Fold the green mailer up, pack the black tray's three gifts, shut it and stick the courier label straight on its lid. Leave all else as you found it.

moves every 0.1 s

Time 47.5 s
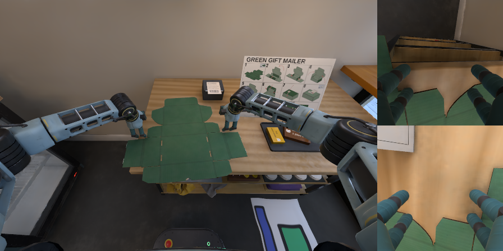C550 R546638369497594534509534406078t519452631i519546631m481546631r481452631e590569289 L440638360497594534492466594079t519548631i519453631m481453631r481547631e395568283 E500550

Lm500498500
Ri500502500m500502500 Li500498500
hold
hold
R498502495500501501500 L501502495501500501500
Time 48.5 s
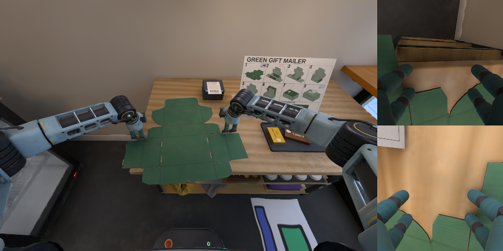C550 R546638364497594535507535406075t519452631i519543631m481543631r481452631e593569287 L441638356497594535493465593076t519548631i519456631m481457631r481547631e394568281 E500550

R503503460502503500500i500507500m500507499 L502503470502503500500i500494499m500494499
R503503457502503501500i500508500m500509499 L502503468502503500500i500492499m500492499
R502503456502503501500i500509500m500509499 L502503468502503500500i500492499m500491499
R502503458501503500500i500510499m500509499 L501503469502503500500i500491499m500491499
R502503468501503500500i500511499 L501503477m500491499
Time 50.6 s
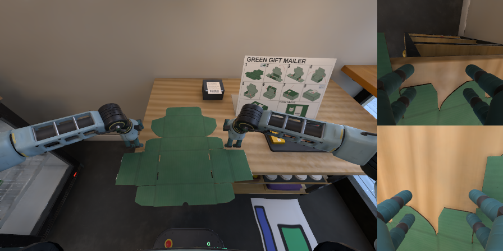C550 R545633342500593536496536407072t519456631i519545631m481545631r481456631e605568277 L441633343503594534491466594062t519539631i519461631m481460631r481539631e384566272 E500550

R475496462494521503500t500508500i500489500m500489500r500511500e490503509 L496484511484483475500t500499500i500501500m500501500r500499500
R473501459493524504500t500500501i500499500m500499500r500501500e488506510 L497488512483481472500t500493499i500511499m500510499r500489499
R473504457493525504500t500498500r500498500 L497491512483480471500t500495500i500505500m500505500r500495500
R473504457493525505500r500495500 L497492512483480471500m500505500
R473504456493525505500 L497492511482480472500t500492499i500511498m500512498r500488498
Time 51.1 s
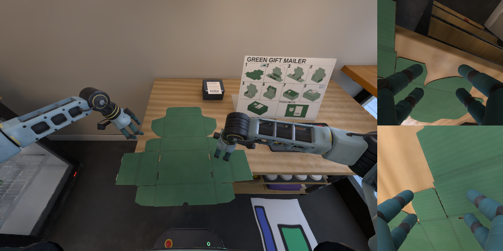C550 R534633325505596528463527411068t519458631i519542631m481542631r481459631e601570281 L440628347534593515458501591044t519530631i519470631m481469631r481530631e385566272 E500550

R473504456493525505500 L498492511482480472500t500499500i500501500m500501500r500499500
R473504456493525504500 L498493511482480472500t500501500i500498500r500502500
R473504456492525504500 L498498511483479471500
R473504457492525505500 L499504511483479471500t500502500
R473504457493524505500 L499509511483480472500r500501500
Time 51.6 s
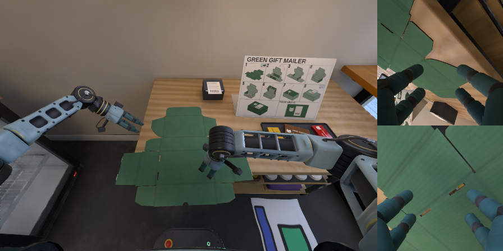C550 R522635307506599516431516429069t519457631i519543631m481543631r481457631e594578284 L440626353567574507443545569043t519529631i519470631m481471631r481530631e388571274 E500550

R474505457493524505500 L500511511483480472500m500499500
R474505457493524505500e480518502 L500511511483480472500
R474504457493525505500 L500512510482480472500
R474504457493525505500 L500512510482479472500
R476504459493524504500 L501512509483480474500
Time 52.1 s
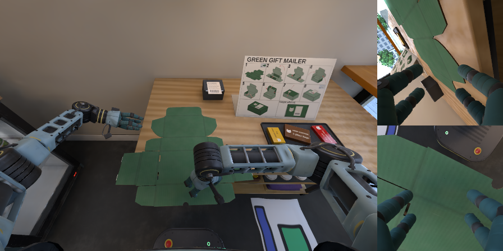C550 R510637288503600505410504458069t519457631i519543631m481543631r481457631e585586284 L440630358589544514454581536044t519530631i519470631m481470631r481530631e396581277 E500550

R483508471495516503500 L502508506489486481500
R492511484 L503504502
R498514494499503501500 L505500500
R501515498 L505499499
R501515499 L505499499
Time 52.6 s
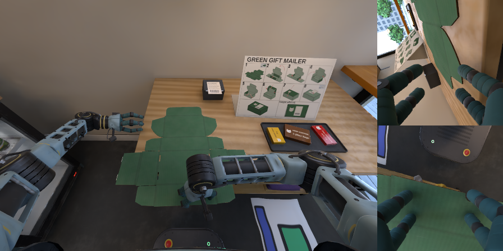C550 R506642281501600500404501471069t519457631i519543631m481543631r481457631e582591282 L441632360593530521465591522044t519530631i519470631m481470631r481530631e400585278 E500550

R501515499 L505499499
R501511499 L506499499
L508499499
L520499499
L533499500
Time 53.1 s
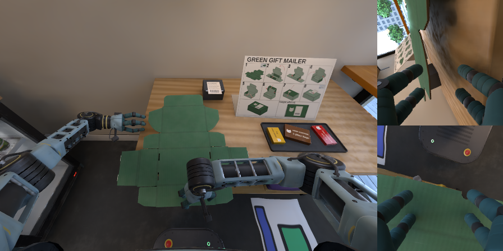C550 R506646281501600500404501471069t519457631i519543631m481543631r481457631e582592281 L444632360593531521465591522044t519530631i519470631m481470631r481530631e400586277 E500550

L543499500
L546499500
L547499500
L545499500
L532499500
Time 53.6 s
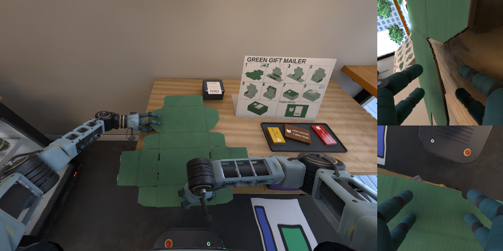C550 R506646281501600500404501471069t519457631i519543631m481543631r481457631e582592281 L463632361593531521465591522044t519530631i519470631m481470631r481530631e402588278 E500550

hold
L506499499
hold
Rr500499500
hold
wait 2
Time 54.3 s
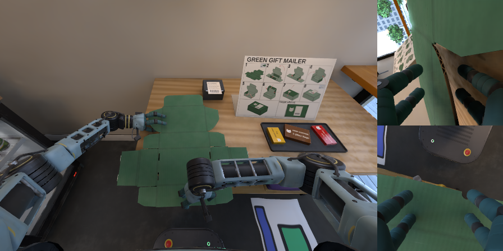C550 R506646281501600500404501471069t519457631i519543631m481543631r481457631e582592281 L467632361593531521465591522044t519530631i519470631m481470631r481530631e403588278 E500550

R501501500
hold
hold
hold
R501492500t500494500i500506500m500506500r500493500 Lt500495500i500505500m500505500r500495500
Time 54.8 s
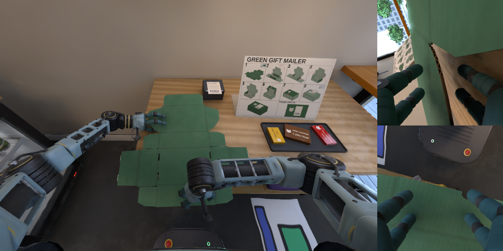C550 R506646281501600500404501471070t519457631i519543631m481543631r481457631e582592281 L467632361593531521465591522044t519530631i519470631m481470631r481530631e403588278 E500550

R501484501t500485500i500515500m500515500r500481499 L501499499501500500500
R500478501r500479499 Lt500495500m500505500r500495500
R500479502r500488499 L501499499502500500500t500495500i500504500m500505500r500501500
R501485511500503500500r500498500 L500499499502500500500t500495500i500504500m500505500
R502492522500505500500r500503500 L500499499503500500500t500495500i500504500m500505500
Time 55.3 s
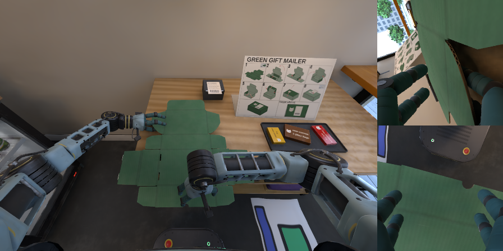C550 R506638284500600500404500473098t519442631i519557631m481557631r481440631e582590283 L467632361593530522465591524029t519522631i519477631m481478631r481527631e403588278 E500550

R503497531500508500500 Lt500495500i500504500m500505500
R503500534500509500500 L501499499502500500500t500495500i500504500m500505500
R503500534500509500500 L501499499502500500500t500501500i500504500m500505500
R502500534501508500500 L501498498502500500500t500502500i500504500m500505500
R502500534501508500500 L501498498502500500500t500502500i500504500m500505500
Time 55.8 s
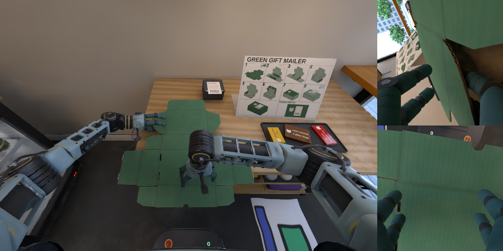C550 R507638298501600499401500485099t519442631i519557631m481557631r481442631e582588284 L467632360593529523465590527022t519520631i519482631m481485631r481528631e402589277 E500550

R503500534501509500500 L500499499502500500500i500504500m500505500
R503500534501509501500 L500499499502500500500i500499500m500505500
R503501532501509501500 L501499499502500501500m500505500
R502503522 L501499499503500501500m500505500
R501505511 Lm500505500
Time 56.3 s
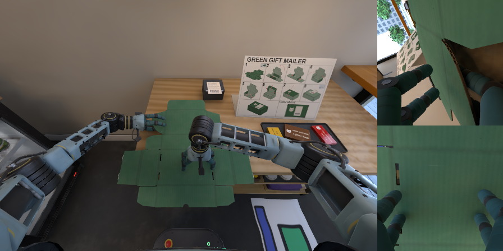C550 R508639311500600500400500497099t519442631i519557631m481557631r481442631e580587286 L467632361593529524464589530022t519520631i519482631m481492631r481528631e402589277 E500550

R501506503 L500499498502500500500t500499500i500501500m500501500r500499500
R501507500 L501499498502500500500t500491497i500513496m500511494r500486497
R501508499 L501499499502500500500t500483493i500524489m500521487r500474491
R501509499r500500501 L501499499502500500500t500487495i500518492m500516491r500481494
R501510499 L501499499502500500500t500493498i500507497m500507497r500492497
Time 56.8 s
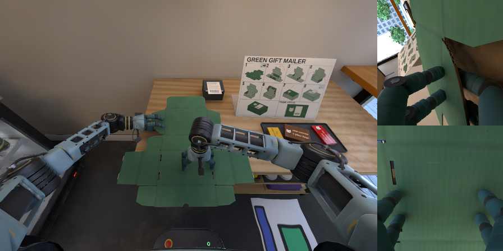C550 R508641312500600501400500497099t519442631i519557631m481558631r481442631e580587286 L467632361593528525464588532000t519513629i519498625m481502626r481516628e402590277 E500550

R501511499 L501497499503500500500t500492497i500502500m500510495r500490497
R501510499m500501500 L500491495509501499500t500489496i500505499m500513493r500487496
Ri500501500 L500485491515502498500t500486494i500508496m500516490r500484493
L500480488519502497500t500484493i500511494m500519487r500481491
L501478487521502497500t500483492i500513492m500521485r500478489
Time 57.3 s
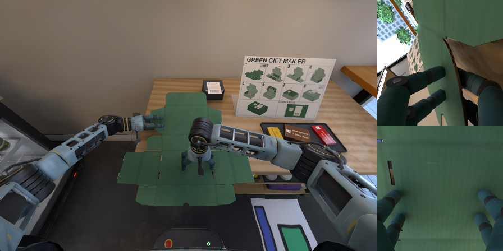C550 R508642313500600501400500497099t519442631i519557631m481558631r481441631e580588286 L467627358594521528467581549000t519513629i519500625m481502627r481515629e399591273 E500550

Rr500501501 L501479485522503497500t500482491i500514491m500522483r500477488
Rt500500501 L502480483522503497500i500513492m500522484e489503485
Rr500502501 L502481482521504497500
Ri500502500 L502482481521504497500
L502483480521503498500
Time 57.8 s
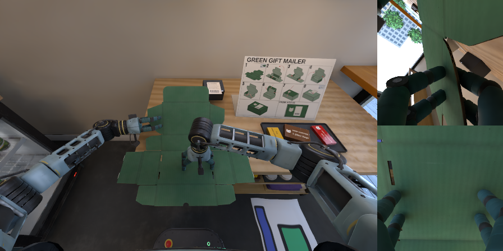C550 R508642313500600500400500497099t519441631i519557631m481557631r481441631e580588286 L467619351595508529472562574000t519513629i519500625m481502627r481515629e394592266 E500550

L502484478522503499500
Rt500501500m500502499 L503485476522503499500
Rr500503500 L503486474522503499500
Ri500503499m500502500 L503488470520502500500
Rm500502500 L504490467517502500500
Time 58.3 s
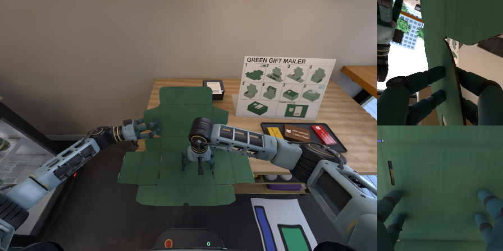C550 R508642313500600500400500497100t519442631i519558631m481558631r481441631e580588286 L467613340596498528475535590000t519513629i519500625m481502627r481515628e390594257 E500550

R502509498500500500500 L504495466508502500500
Rr500503501 L504499468497502499500
L505505473487502499500i500511493r500478489
L505511479480502499500
L505517484476502499500i500508495r500479490
